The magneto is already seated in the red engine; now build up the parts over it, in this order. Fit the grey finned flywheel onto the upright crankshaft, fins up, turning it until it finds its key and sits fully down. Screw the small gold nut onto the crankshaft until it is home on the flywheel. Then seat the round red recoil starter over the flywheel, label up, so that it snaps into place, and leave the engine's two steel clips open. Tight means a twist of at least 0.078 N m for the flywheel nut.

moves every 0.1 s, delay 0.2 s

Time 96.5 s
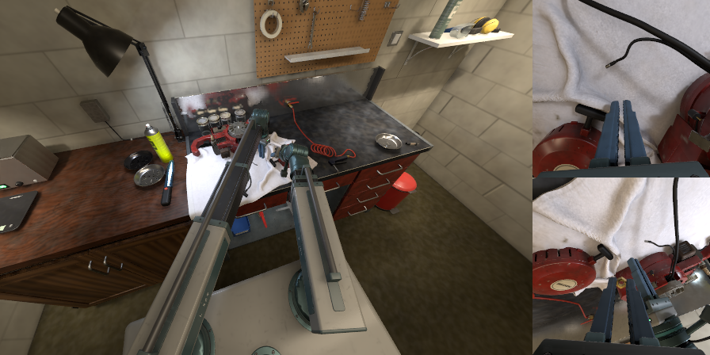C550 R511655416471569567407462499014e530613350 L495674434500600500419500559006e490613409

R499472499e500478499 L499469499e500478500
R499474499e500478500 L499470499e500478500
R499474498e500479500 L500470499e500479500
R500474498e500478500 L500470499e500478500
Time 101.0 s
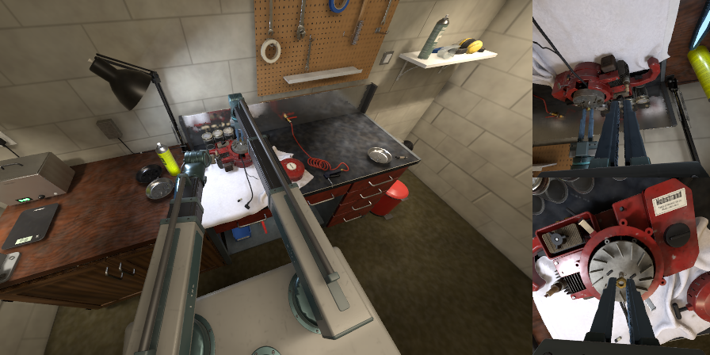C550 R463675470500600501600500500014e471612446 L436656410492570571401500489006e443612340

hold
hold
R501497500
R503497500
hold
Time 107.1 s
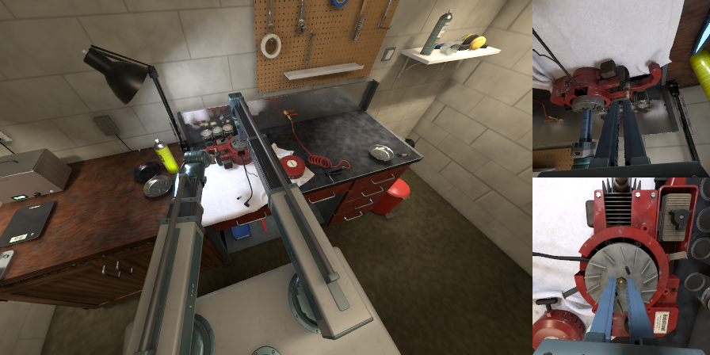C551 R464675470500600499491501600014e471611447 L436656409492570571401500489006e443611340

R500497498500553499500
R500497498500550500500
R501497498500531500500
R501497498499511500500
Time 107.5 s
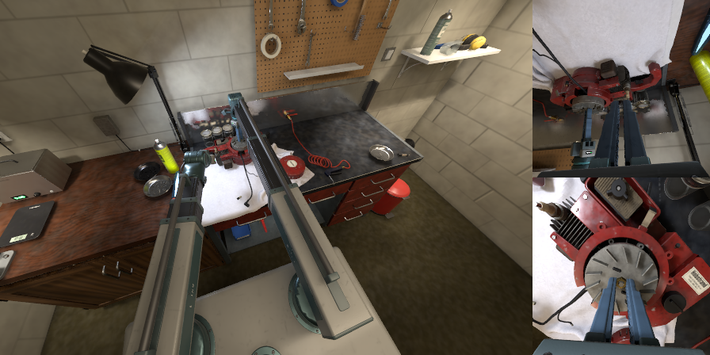C551 R464675470500600500557500582014e471611446 L436656409492570571401500489006e443611340

hold
hold
hold
R500498498
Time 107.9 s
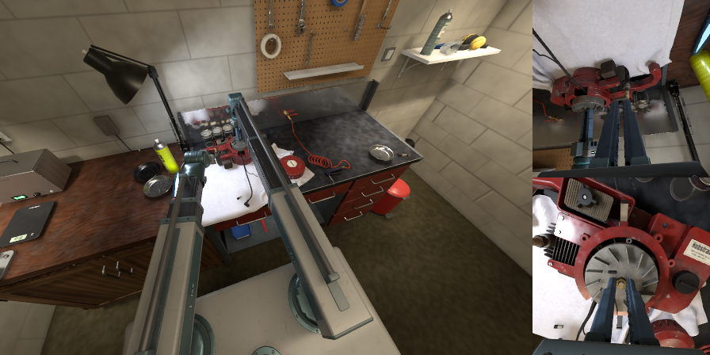C551 R464675470500600500578500563014e471611446 L436656409492570571401500489006e443611340

L501499499
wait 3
R501498499500500500510
R501498499500500500508
hold
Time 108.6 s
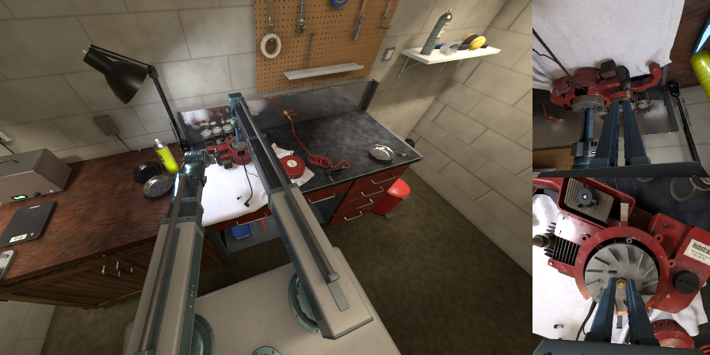C550 R463675470500600500578500563014e471611447 L436656410492570571401500489006e443611341

hold
hold
hold
R500498499500489500500
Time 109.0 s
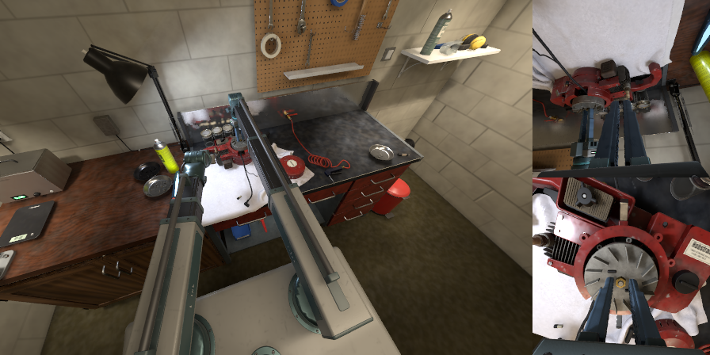C550 R464675470500600500578500563022e471612447 L436656410492570571401500489006e443612341

R500498499500468501500
R500498500500453501500
R500498500501448500500
R500498499501447500500
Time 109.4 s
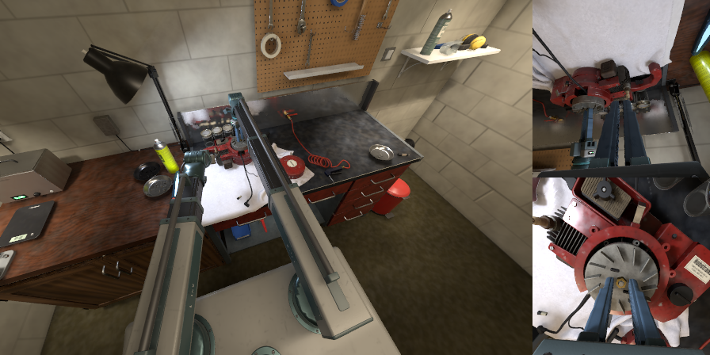C550 R464675470499600499554501584022e471612447 L436656410492570571401500489006e443612341

R500498499500447500500
R500498499500447500500
R500498499500447501500
R500498499500447501500
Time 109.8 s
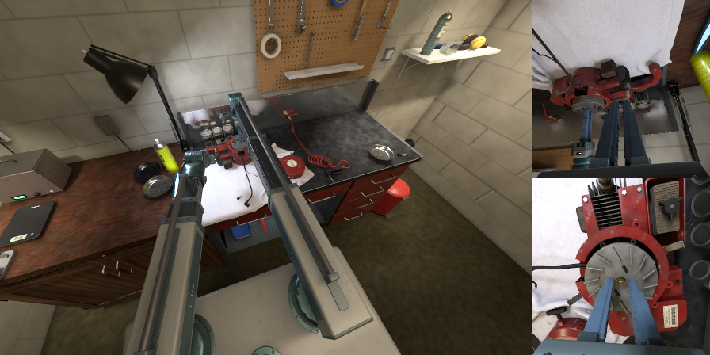C550 R464675470500600499468501595022e471612447 L436656410492570571401500489006e443612341

R500498499500447500500
R500498499501447500500
R500498499501447500500
R500498499500447500500
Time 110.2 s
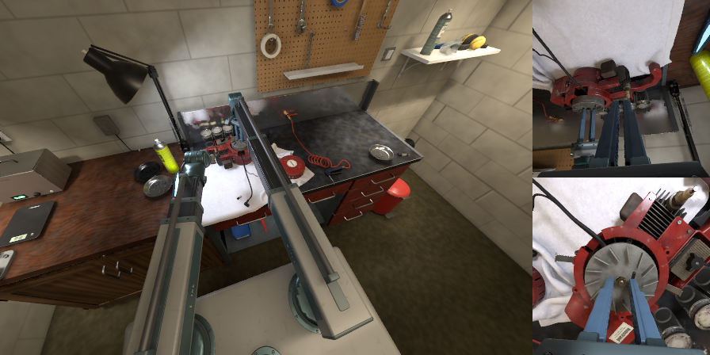C550 R463675470500600500410500543022e471612447 L436656410492570571401500489006e443612341

R500498499500446500500
R500498499500446500500
R500498499500447500500
R500498499500447501500
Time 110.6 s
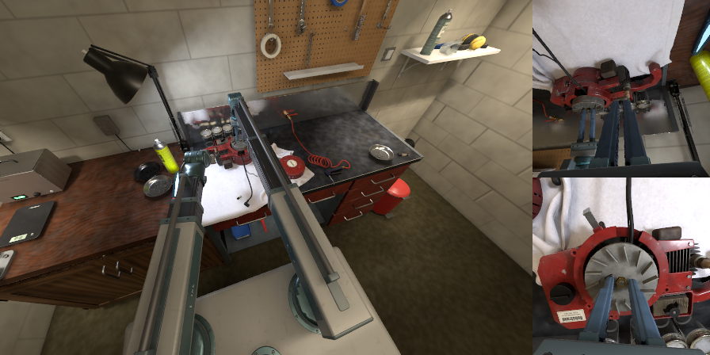C550 R463675470501600500404501473022e471612447 L436656410492570571401500489006e443612341

R500498499500447501500
R500498499501447500500
R500498499501447500500
R500498498500447500500
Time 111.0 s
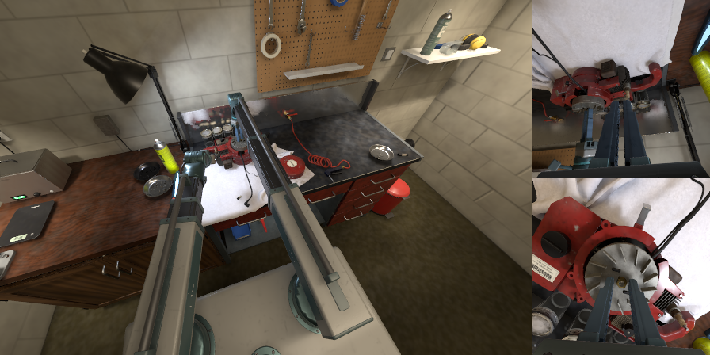C550 R463675470500600500452500412022e471612447 L436656410492570571401500489006e443612341

R500498499500447500500
R500498499501447500500
R500498499501447501500
R501498498500447501500
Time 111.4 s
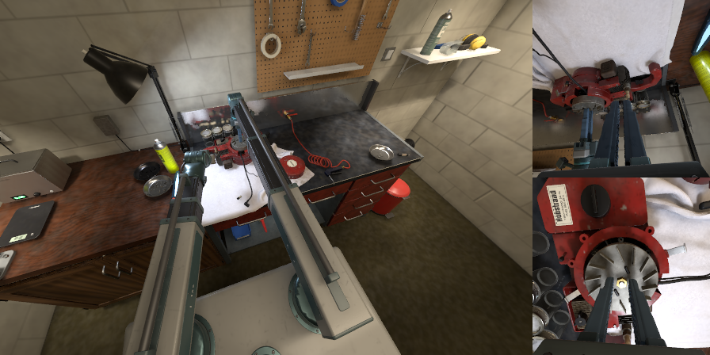C550 R463675470500600501539500408022e471612446 L436656410492570571401500489006e443612341

R501498499500447500500
R500498499500457500500
R500498499500478500500
hold
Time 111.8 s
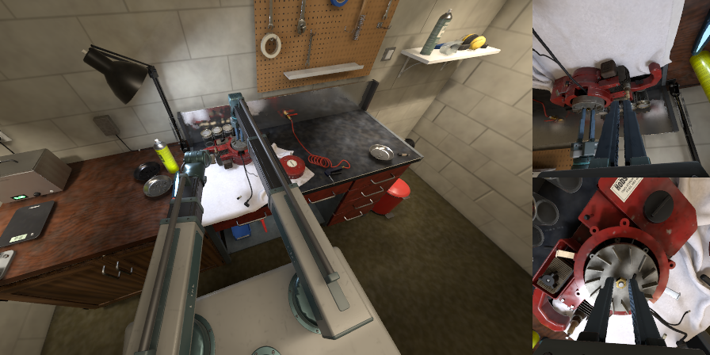C550 R463675470500600500591500459022e471612447 L436656410492570571401500489006e443612341

hold
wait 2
R501498498
hold
R501498498
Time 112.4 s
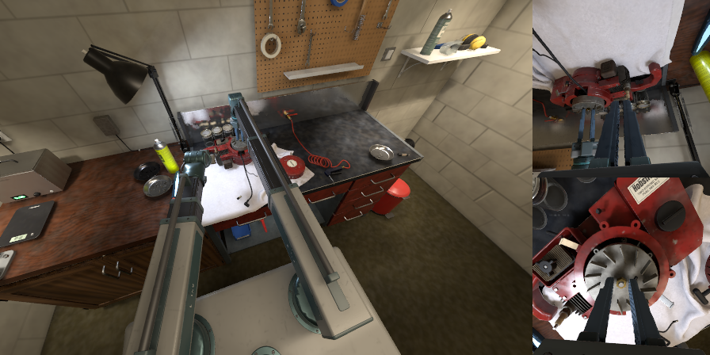C550 R463675470500600500593500464022e471612447 L436656410492570571401500489006e443612341

hold
hold
R500498499500500500487
hold
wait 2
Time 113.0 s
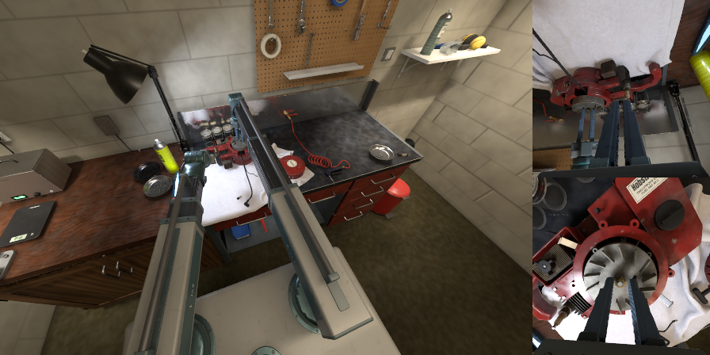C550 R464675470500600500593500464022e471612446 L436656410492570571401500489006e443612341

hold
hold
hold
R501498499500500500490
hold
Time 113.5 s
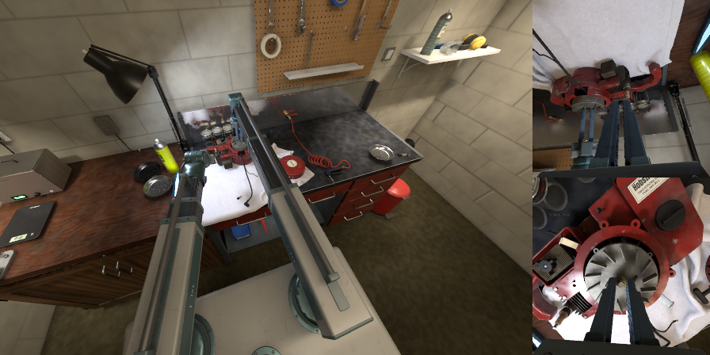C550 R463675470499600500593500464014e471612446 L436656410492570571401500489006e443612341

hold
R501498499501502500500
R501498499500520500500
R500498500500541499500
R500498500500552499500
